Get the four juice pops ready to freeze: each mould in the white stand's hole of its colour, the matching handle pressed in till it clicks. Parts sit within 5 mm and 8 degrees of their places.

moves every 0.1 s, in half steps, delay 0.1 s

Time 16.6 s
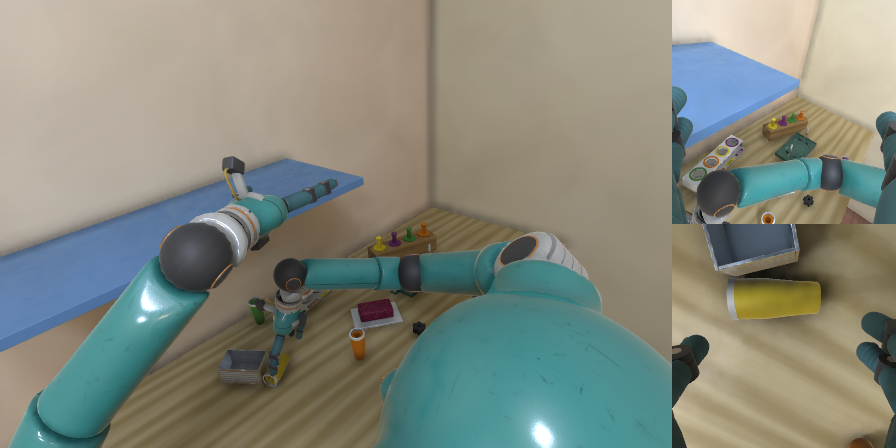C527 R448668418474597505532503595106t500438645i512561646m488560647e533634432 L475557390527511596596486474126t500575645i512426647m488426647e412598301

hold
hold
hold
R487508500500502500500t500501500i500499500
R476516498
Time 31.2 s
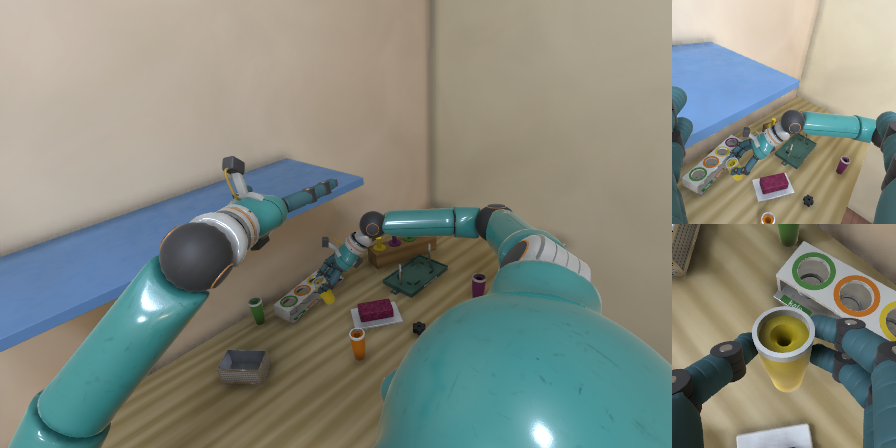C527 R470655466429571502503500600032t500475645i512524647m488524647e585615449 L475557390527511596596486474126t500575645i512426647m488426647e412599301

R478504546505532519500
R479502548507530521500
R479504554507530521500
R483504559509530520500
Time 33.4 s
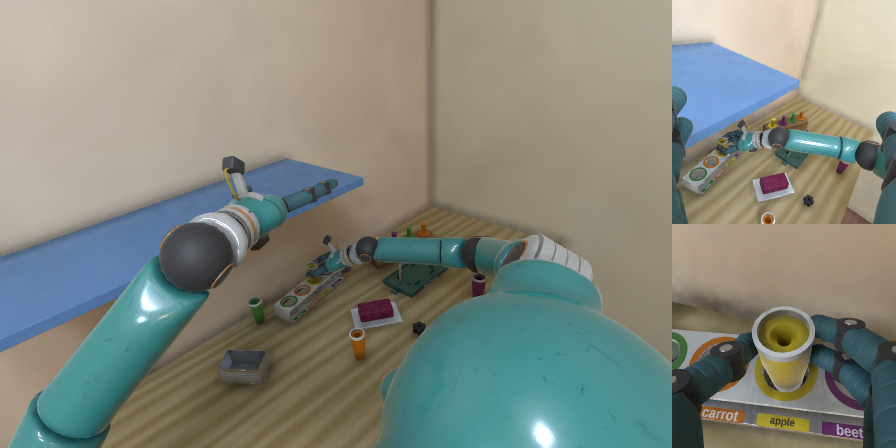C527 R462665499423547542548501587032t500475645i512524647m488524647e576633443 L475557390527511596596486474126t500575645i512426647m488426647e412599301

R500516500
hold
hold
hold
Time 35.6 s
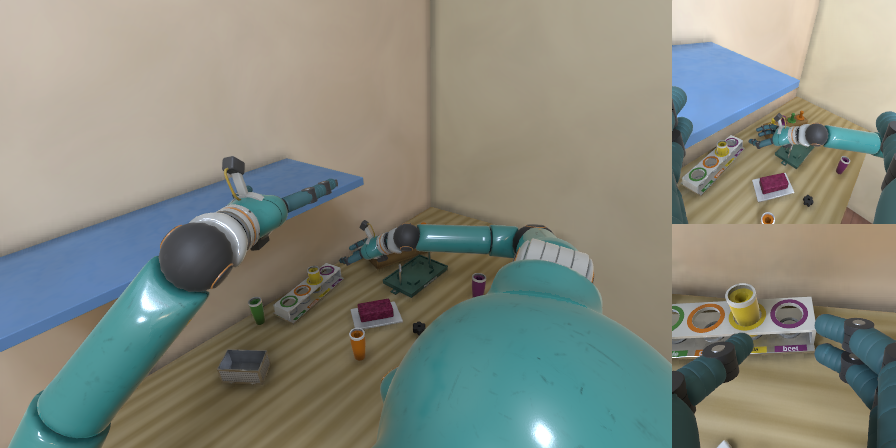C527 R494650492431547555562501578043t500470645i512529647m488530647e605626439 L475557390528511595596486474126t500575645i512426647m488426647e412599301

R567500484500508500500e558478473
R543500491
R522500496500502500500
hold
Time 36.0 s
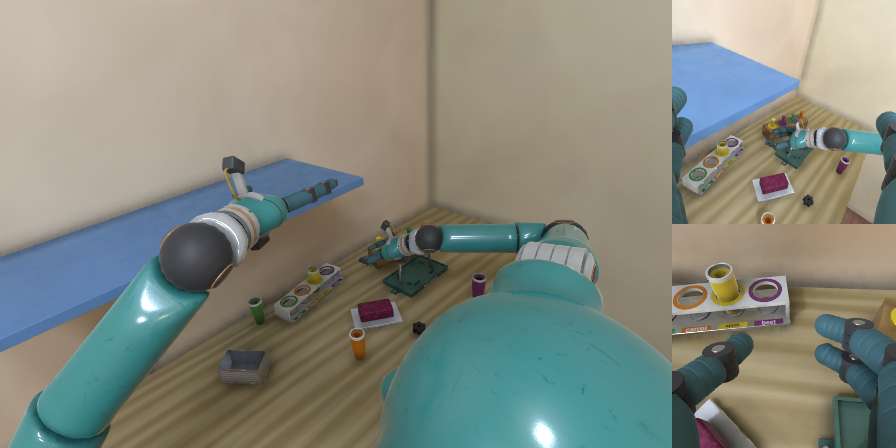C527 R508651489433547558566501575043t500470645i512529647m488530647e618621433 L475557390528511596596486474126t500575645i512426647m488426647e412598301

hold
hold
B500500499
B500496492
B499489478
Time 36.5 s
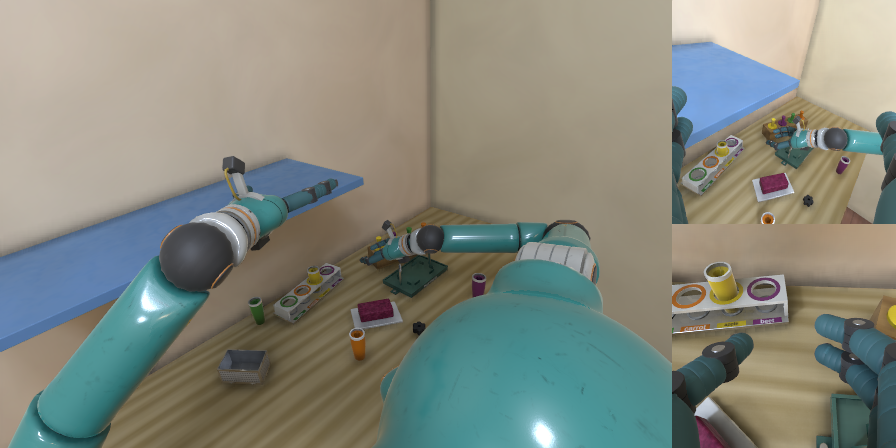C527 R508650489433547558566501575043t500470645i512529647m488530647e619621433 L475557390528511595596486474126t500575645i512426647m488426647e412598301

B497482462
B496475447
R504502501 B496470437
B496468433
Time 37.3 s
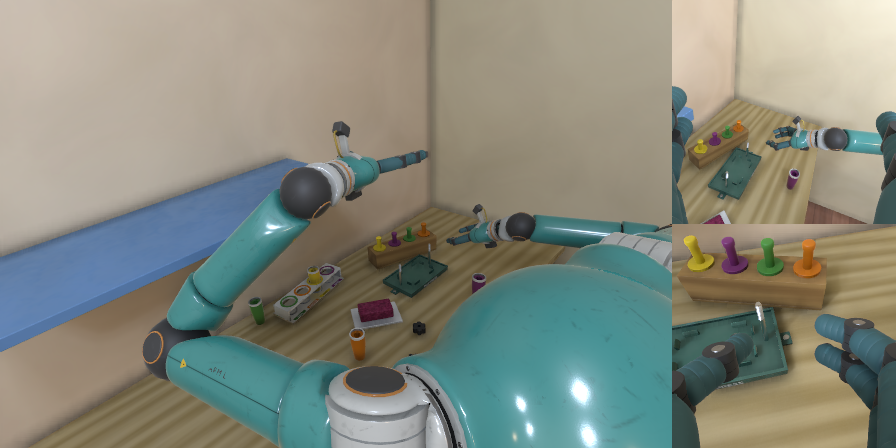C527 R583651503455547576586501550043t500470645i512529647m488530647e667621416 L521557420557511582582486445126t500575645i512426647m488426647e431598352

B498485466
B499492482
hold
hold
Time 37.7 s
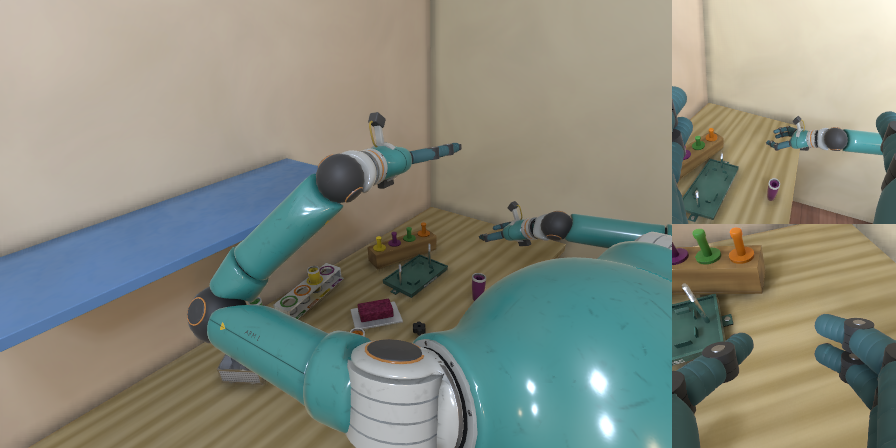C527 R604651503462547580590501543043t500470645i512529647m488530647e682621407 L534557426564511576577486438126t500575645i512426647m488426647e441598369

hold
hold
hold
hold
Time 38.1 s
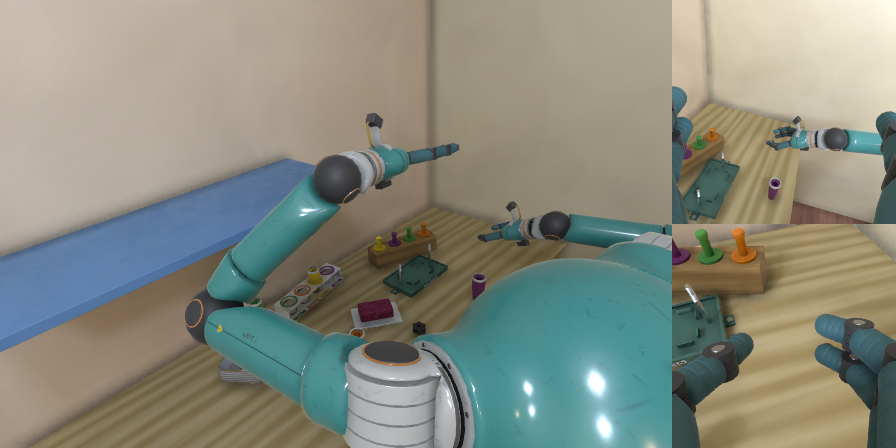C527 R603651503462547580590501543043t500470645i512529647m488530647e682621407 L533557425563511577577486438126t500575645i512426647m488426647e440598369

hold
L491514499499498503500t500495500i500505500m500505500
L483532500495496504500t500488500i500512500m500512500
L470554498492494507500t500488500i500512500m500512500
L459570498489490510500t500490500i500511500m500511500
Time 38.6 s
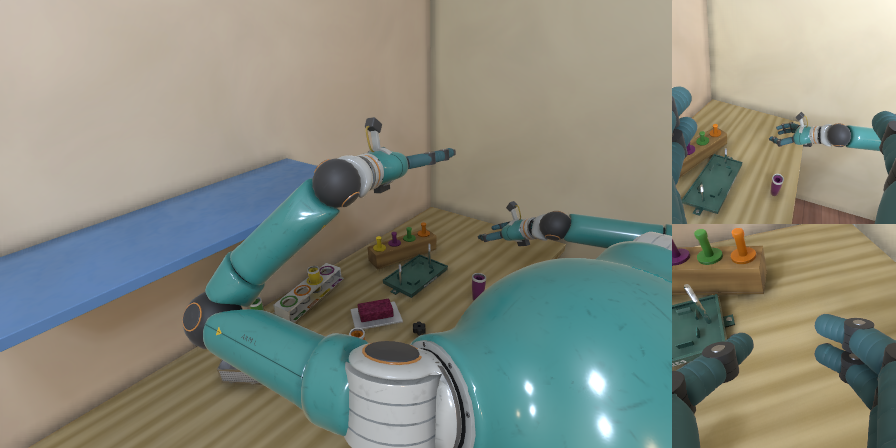C527 R603651503462547580590501543043t500470645i512529647m488530647e682621407 L532560425562513577578486439121t500570646i512431647m488431647e439600367

L451582501486486514500t500493500i500511500m500511500
L448588504482484515500t500494500i500511500m500511500
L448590510478484516500t500495500i500511500m500511500
L448590515477482519500t500494500i500511500m500511500
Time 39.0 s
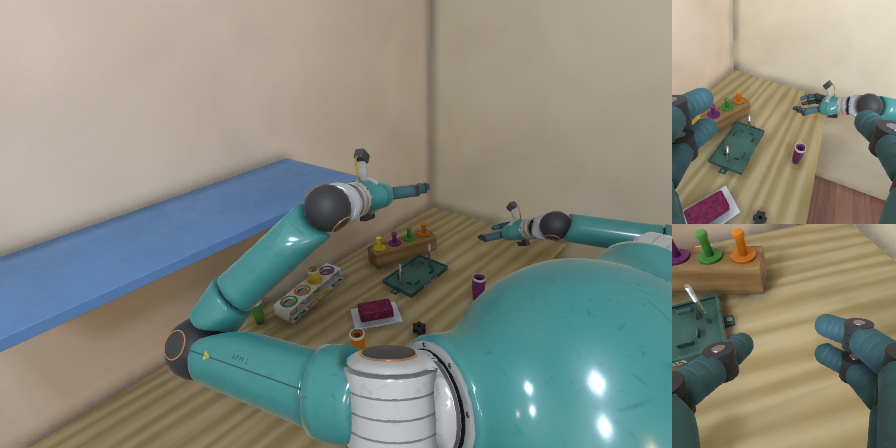C527 R603651503462547580590501543043t500470645i512529647m488530647e682621407 L522577425553526581585488448096t500559646i512446647m488446647e434605356

L448590515476482517500t500493500i500511500m500511500
L451590511476482517500t500492500i500511500m500511500
L453592506474480516500t500491500i500512500m500512500
L456594503473480514500t500491500i500505500m500505500
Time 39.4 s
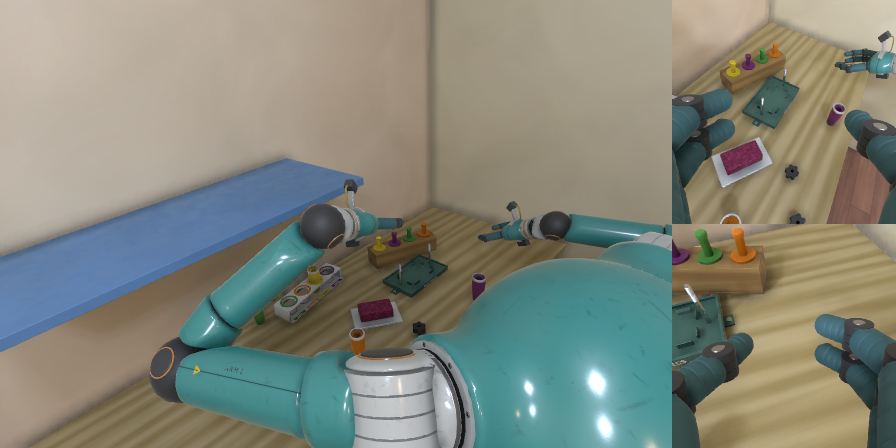C527 R603651503462547580590501543043t500470645i512529647m488530647e682621407 L510597428538546580592491461076t500551646i512458647m488458647e431607349

L461596499473480514500t500491500i500505500m500505500
L464598496473480514500t500492500
L469598490474482511500t500501500
L472600487476484509500t500494499i500507499m500507499
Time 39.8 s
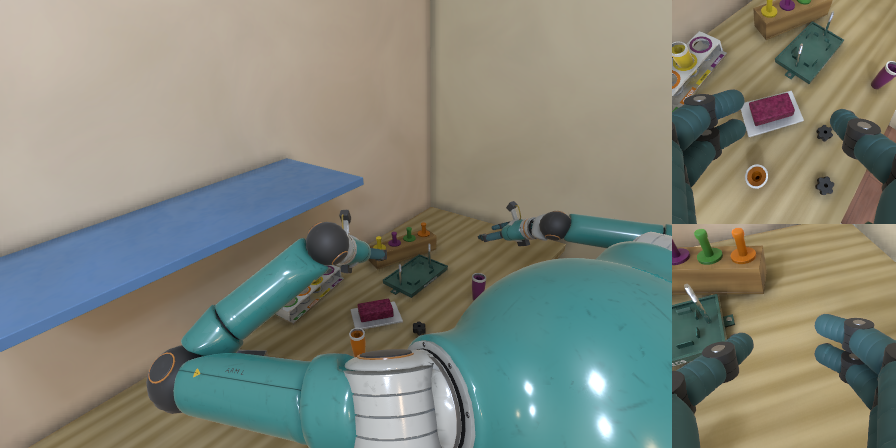C527 R603651503462547580590501543043t500470645i512529647m488530647e682621407 L501619428521564573597495477058t500541646i512465647m488465647e431610347

L474600486476484509500t500497500i500501500m500501500
L476600487477484508500t500495500
L482596492481486507500t500497500i500501500m500501500
L486590497483488506500i500499500m500499500
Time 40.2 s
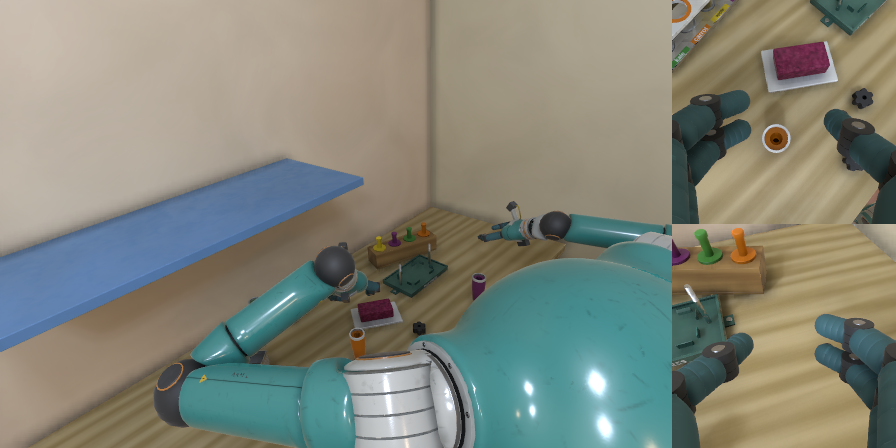C527 R603651503462547580590501543043t500470645i512529647m488530647e682621407 L495641424509578563599498489052t500537646i512468647m488468647e432616346

L491568499487492505500
L496548501492496501500t500499500
L498524501
L500508500498498501500
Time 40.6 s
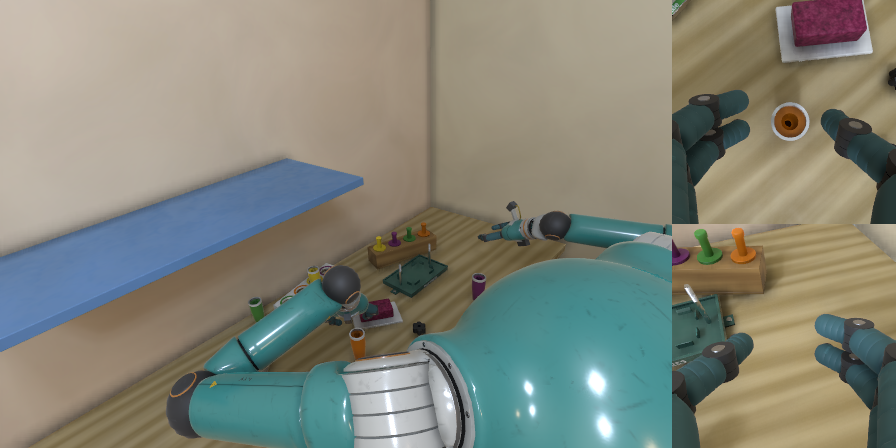C527 R603651503462547580590501543043t500470645i512529647m488530647e682621407 L493656424503583555600500495050t500535646i512468647m488468647e434622346

hold
L503498501500500500500
hold
hold
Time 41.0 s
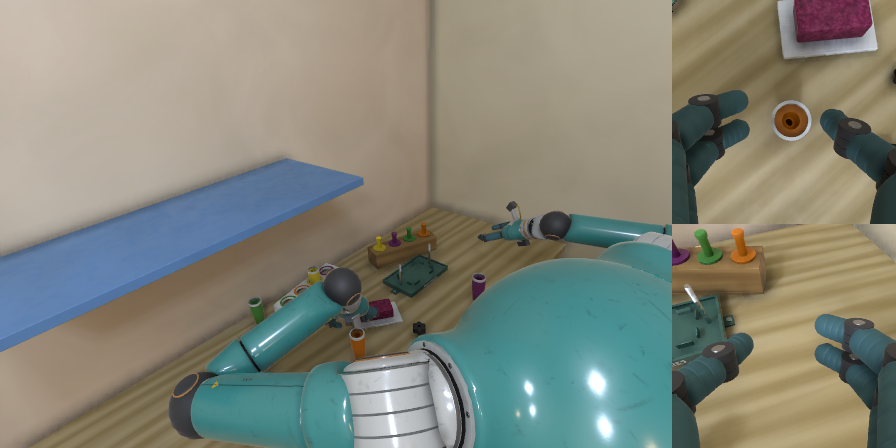C527 R603651503462547580590501543043t500470645i512529647m488530647e682621407 L493657424502584554600500496050t500534646i512468647m488468647e434623347

L504516501
L509536501t500495500i500504500m500504500
L509552501i500505500m500505500
L507558502t500495500i500505500m500505500
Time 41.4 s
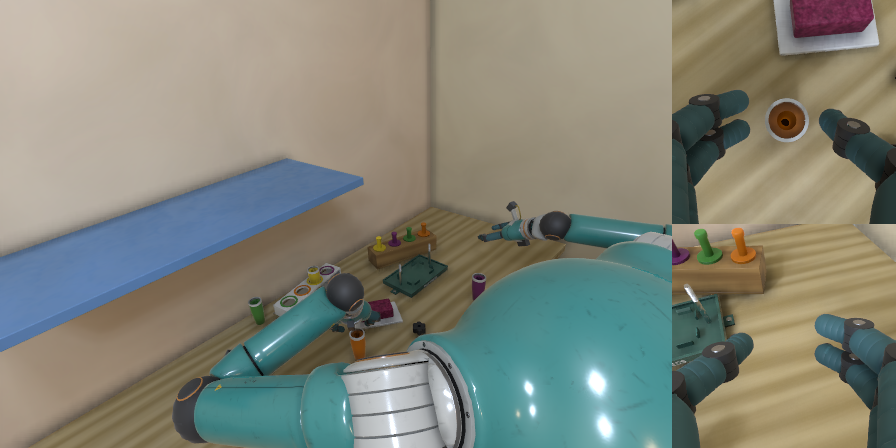C527 R603651503462547580590501543043t500470645i512529647m488530647e682621407 L495662424502584555600500496047t500532646i512469647m488469647e435625346

L504552501t500494500i500505500m500505500
L502536499t500494500i500505500m500505500
L500520500t500494500i500505500m500505500
Lt500494500i500505500m500505500
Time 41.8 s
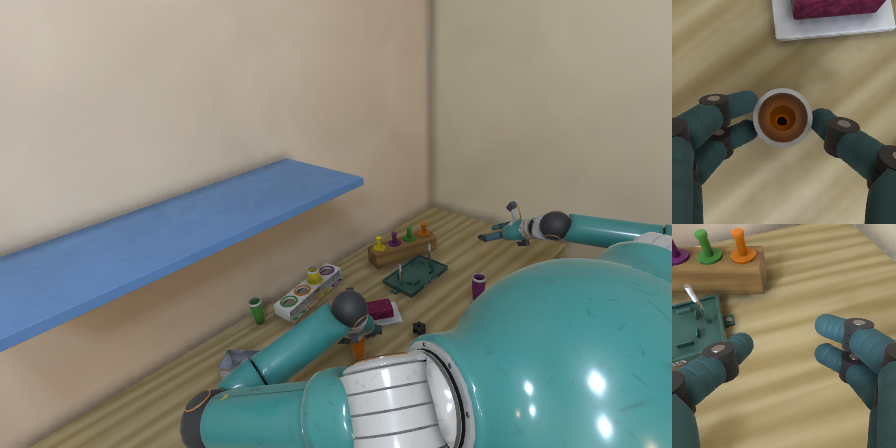C527 R603651503462547580590501543043t500470645i512529647m488530647e682621407 L495672424502584555600500496034t500526646i512475647m488475647e437631344

Lt500498500i500501500m500501500
Lt500493498i500505499m500504499
Lt500488495i500509497m500509497
Lt500485494i500512496m500511496
hold
Lm500512497
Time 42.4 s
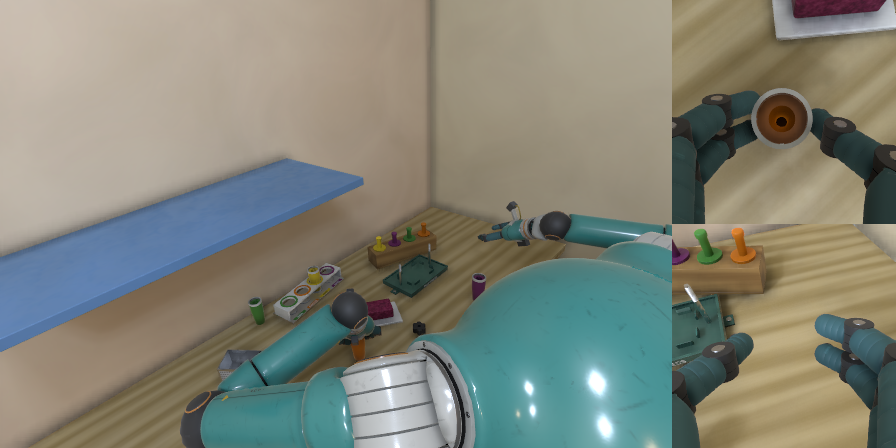C527 R603651503462547580590501543043t500470645i512529647m488530647e682621407 L495672424502584555600500496030t500524645i512476646m488476646e437631344

L500498500t500486496
L500486500
L500470500
L501450502
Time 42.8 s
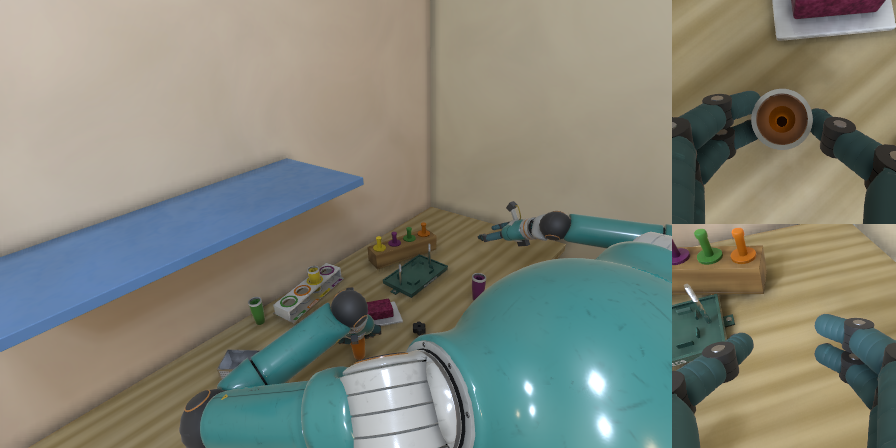C527 R603651503462547580590501543043t500470645i512529647m488530647e682621407 L495670424502584554600500496030t500524645i512476646m488476647e437631344

L497436503500498500500
L486428516500496500500
L475432530500494500500
L458446554498490501500
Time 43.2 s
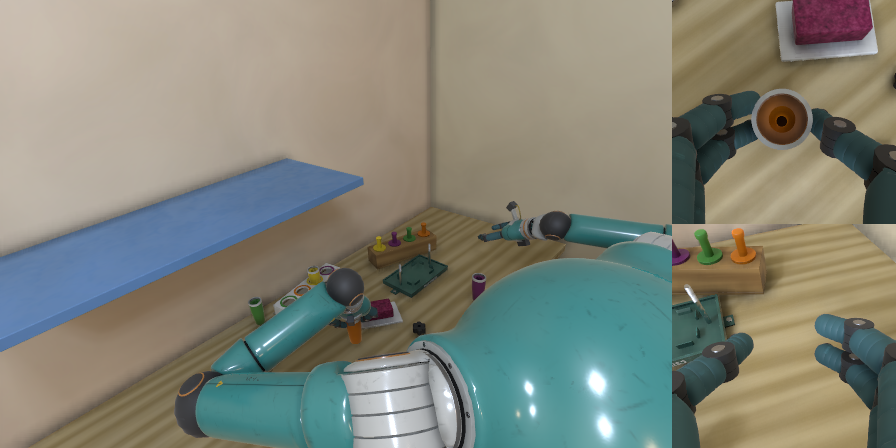C527 R603651503462547580590501543043t500470645i512529647m488530647e682621407 L493657426501584555600500498030t500524645i512477646m488476647e435625348

L445466571498488501500
L438482582497488499500
L438494582499488498500
L434498581500486500500
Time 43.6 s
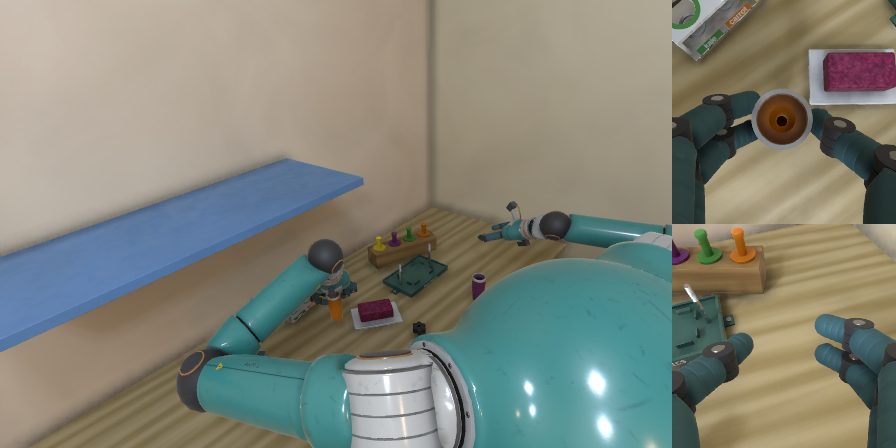C527 R603651503462547580590501543043t500470645i512529647m488530647e682621407 L481650441497585553600500506030t500524645i512477646m488476647e436618354

L434500581501486502500
L436498582500488500500
L435500581498488501500
L440500575500490500500
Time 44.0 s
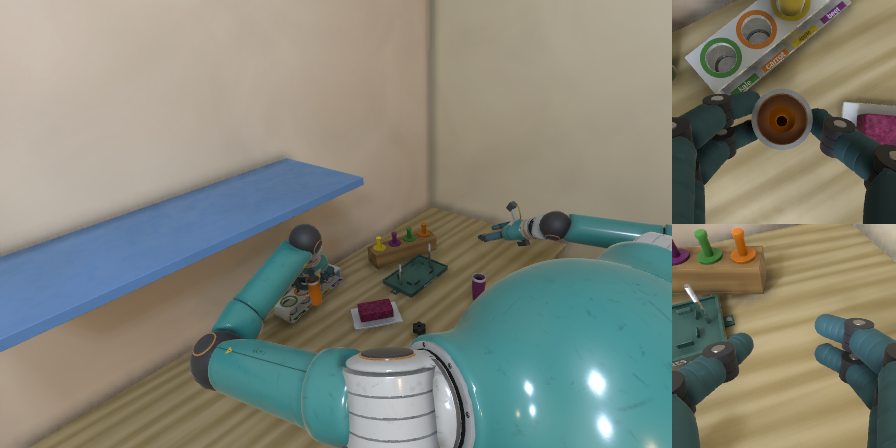C527 R603651503462547580590501543043t500470645i512529647m488530647e682621407 L467650459492585551599499516030t500524645i512477646m488476647e439616362

L446500568501490502500
L458500554
L470498536501496502500
L485498518
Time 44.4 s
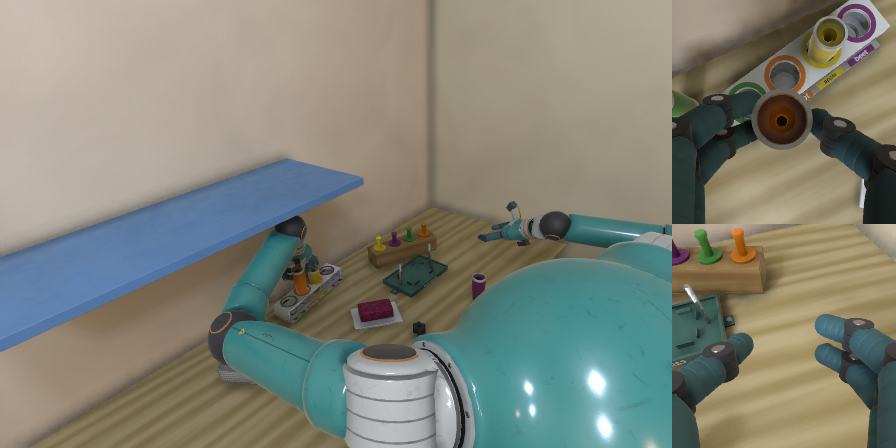C527 R603651503462547580590501543043t500470645i512529647m488530647e682621407 L456650472489586550598500521030t500524645i512477646m488476647e444613370

hold
L500500500
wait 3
L503502503500502500500
L505504507501504502500
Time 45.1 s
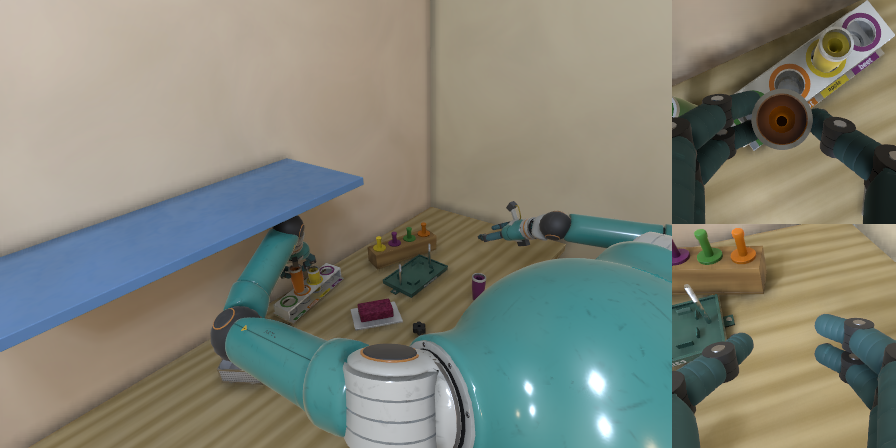C527 R603651503462547580590501543043t500470645i512529647m488530647e682621407 L455650474488586551598500522030t500524645i512477646m488476647e445612372

L505510507501506504500
L503514503501506504500
L500512500501504502500
L500504500
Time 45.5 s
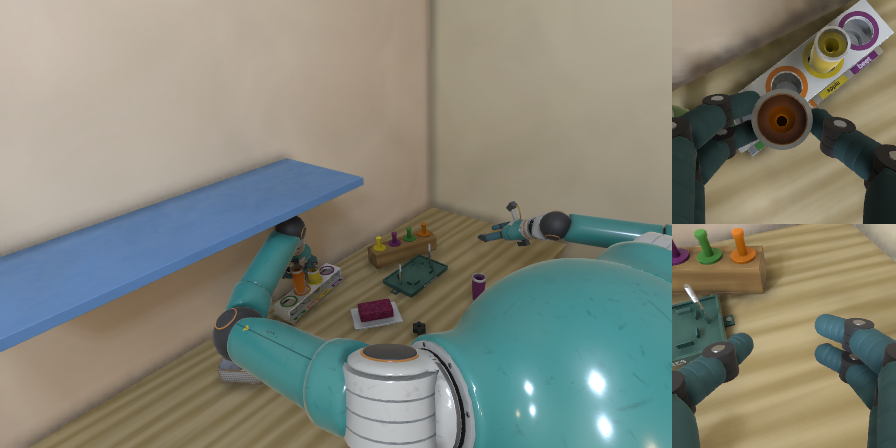C527 R603651503462547580590501543043t500470645i512529647m488530647e682621407 L456652475489585551598502519030t500524645i512477646m488476647e446613372

hold
hold
L500502517
L498504535
L497518550
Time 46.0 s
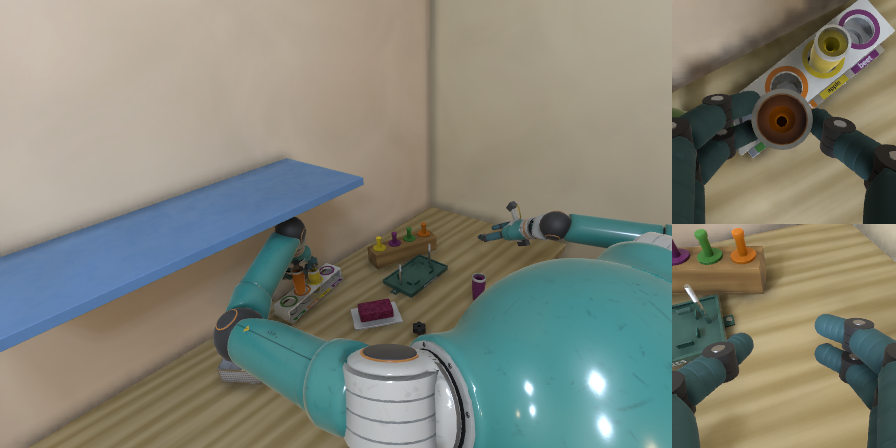C527 R603651503462547580590501543043t500470645i512529647m488530647e682621407 L456653476489585552598502518030t500524645i512477646m488476647e447613373

L494532555
L497544539
L499546520
L498544507
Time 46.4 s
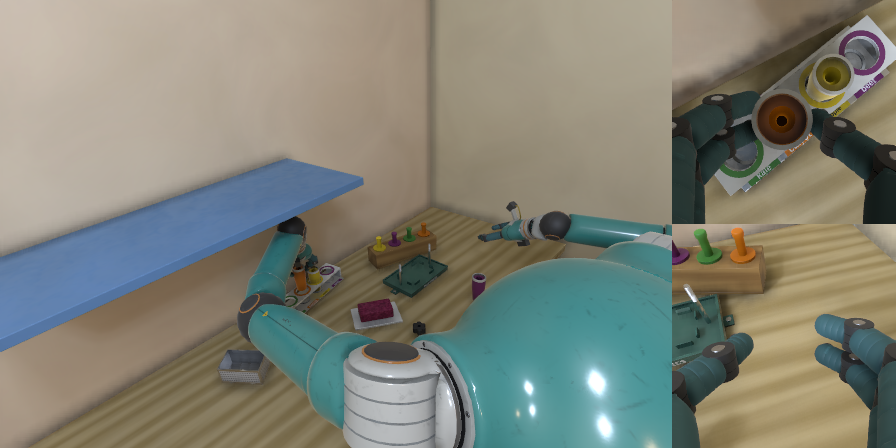C527 R603651503462547580590501543043t500470645i512529647m488530647e682621407 L455659486489585552598502518030t500524645i512477646m488476647e455613381

L499536503
L500530500
L500524500
L500518500
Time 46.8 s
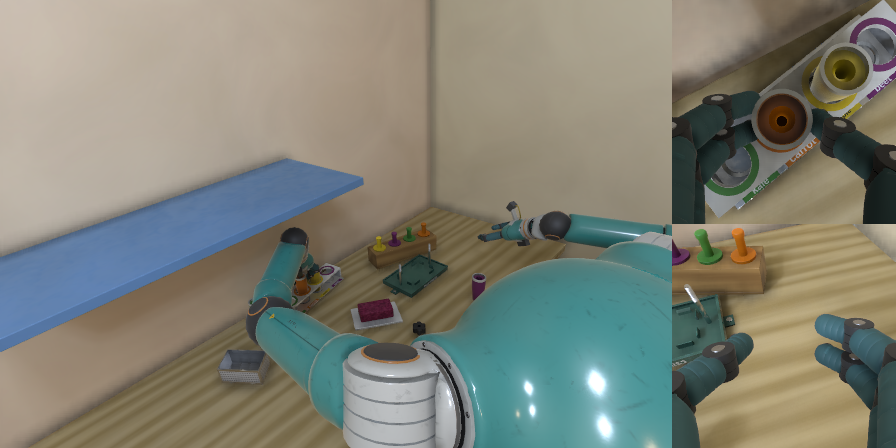C527 R603651503462547580590501543043t500470645i512529647m488530647e682621407 L455668487489585552598502518030t500524645i512477646m488476647e458617382

L499516498
L499510498
hold
hold
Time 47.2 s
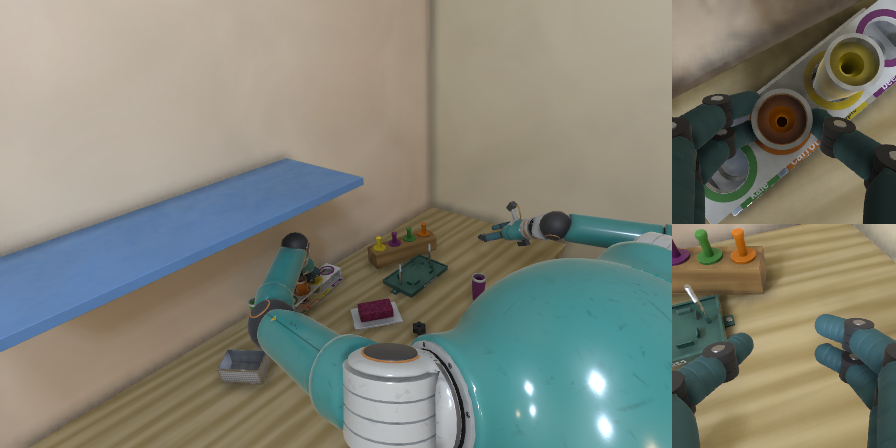C527 R603651503462547580590501543043t500470645i512529647m488530647e682621407 L455670487489585552598502518030t500523645i512476646m488476647e458618382

L500504500t500489497i500508498m500509498
L500502500t500496499i500503499m500503499
Lt500501500i500499500m500499500
L500500500t500502500i500498500m500498500
Lt500503500i500497500m500497500
L500496500t500504500i500496500m500496500
L500480500t500505500i500496500m500496500
L499462498i500498500
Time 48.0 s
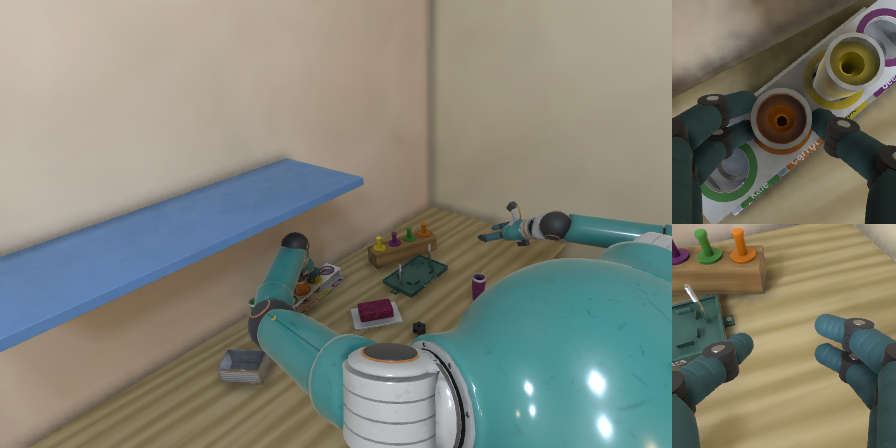C527 R603651503462547580590501543043t500470645i512529647m488530647e682621407 L455670487489585552598502518037t500527646i512473647m488473647e458618382

L489444493m500499500
L476434487499498498500t500504500i500497500m500497500
L447444472497494499500i500496500m500497500
L424466455497494497500m500497500e458490466
